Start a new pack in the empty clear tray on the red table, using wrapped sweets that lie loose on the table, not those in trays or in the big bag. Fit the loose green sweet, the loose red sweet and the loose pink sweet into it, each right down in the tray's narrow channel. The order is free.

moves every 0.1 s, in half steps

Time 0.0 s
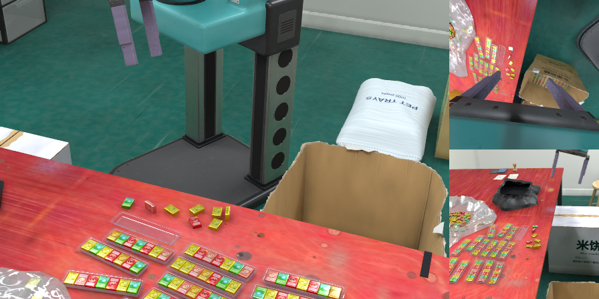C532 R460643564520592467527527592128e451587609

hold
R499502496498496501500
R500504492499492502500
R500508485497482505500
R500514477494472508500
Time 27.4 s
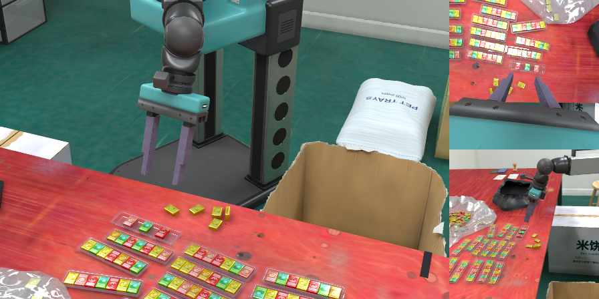C532 R471683511484594470412500547060e481618556

R497556443
R497566436498500501460
R497570443498500501472
R498560463
R500548484
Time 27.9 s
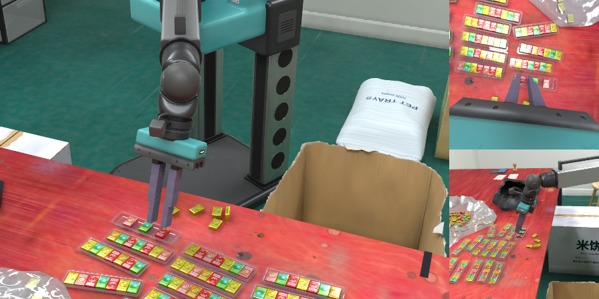C532 R470699496484594470412500547020e480633543

R499532498
R500520500
R500512500
R501516502
R500514500
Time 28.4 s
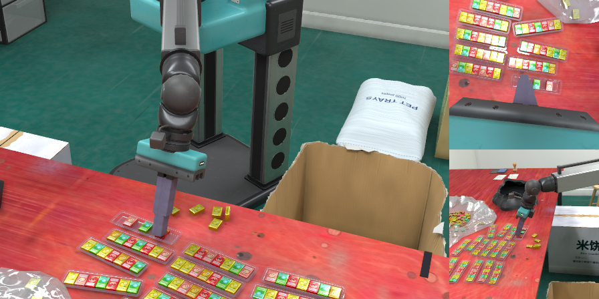C532 R470704496484594469412501547000e480637542

hold
R500514500
hold
R500512500
R500502500
R497492503
R475484513
R456482522
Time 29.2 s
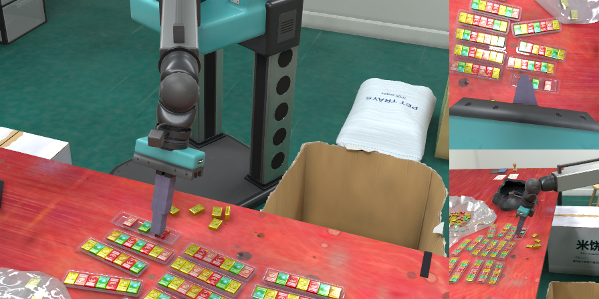C532 R468702497484594469412500547000e478636544

R458496522
R475510513
R489516505
R494514502
R498512501
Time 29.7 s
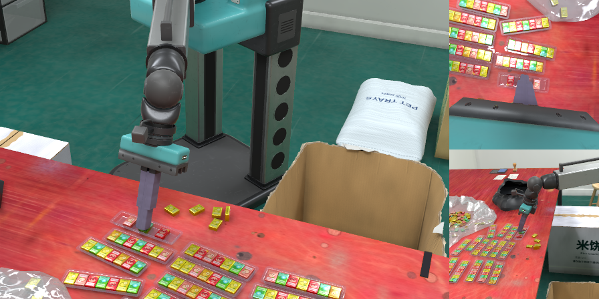C532 R462703500484594469412501547000e473637547

R498516501
R498514501
hold
hold
R498502501
R494492502
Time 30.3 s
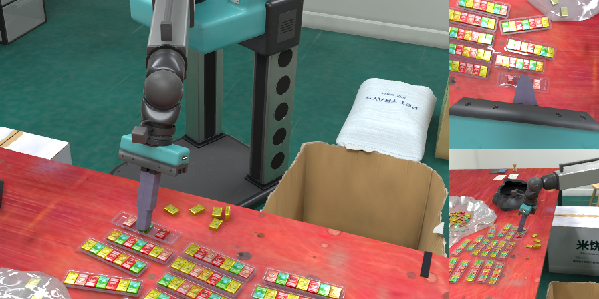C532 R462704500484594469412501547000e473637547

R475484513
R456482522
R460498521
R475512513
R489516505
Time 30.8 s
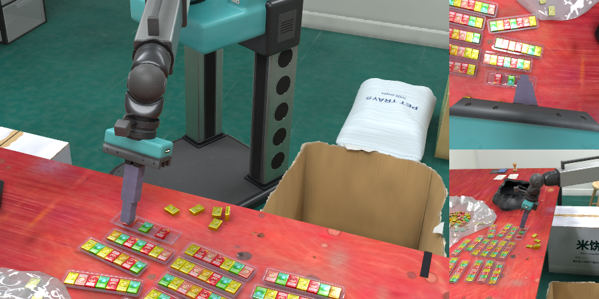C532 R454703505484594469412501547000e466636551

R496514501
R500512500
R500516500
hold
hold
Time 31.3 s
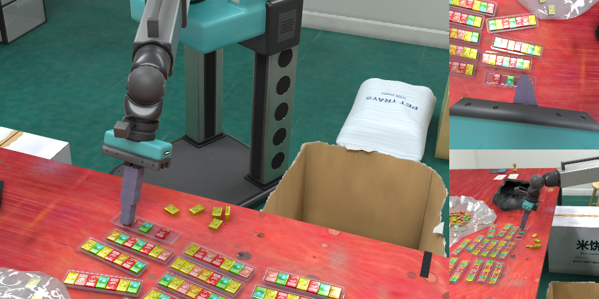C532 R453704505484594469412501547000e465637551

R500500500
R501480502
R502446508
R503418520500500500540
R504420545500500500540
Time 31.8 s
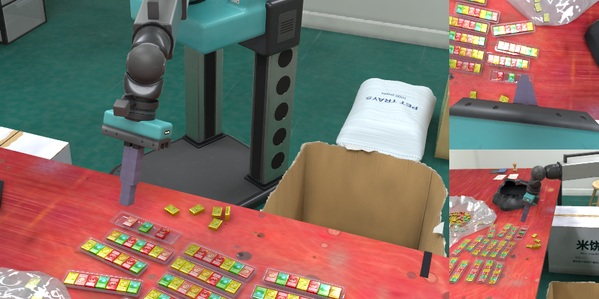C532 R454691508484594469412501547000e466628553

R504432567500500500540
R505442579500500500540
R506454577500500500539
R505468557
R501482535
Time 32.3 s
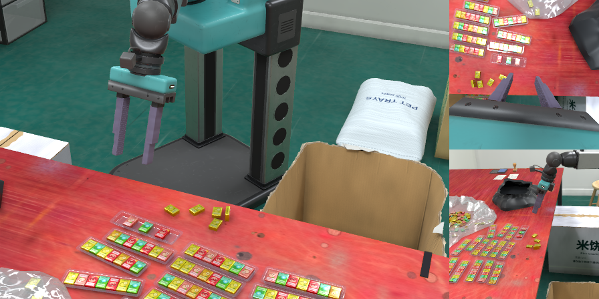C532 R455679526484594469412501547060e467616572

R500492515
R499498504
hold
hold
hold
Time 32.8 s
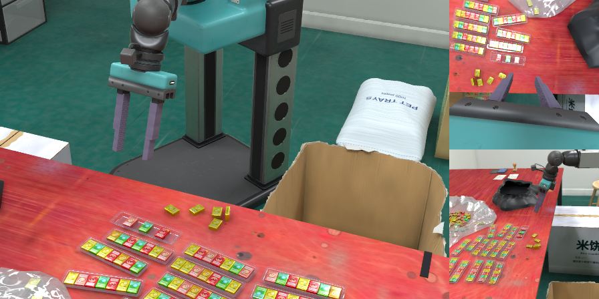C532 R455678527484594469412501547060e467615574

hold
hold
hold
hold
hold
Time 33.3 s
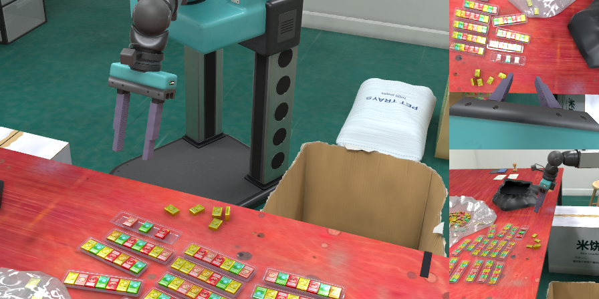C532 R455678527484594469412501547060e467615574

done
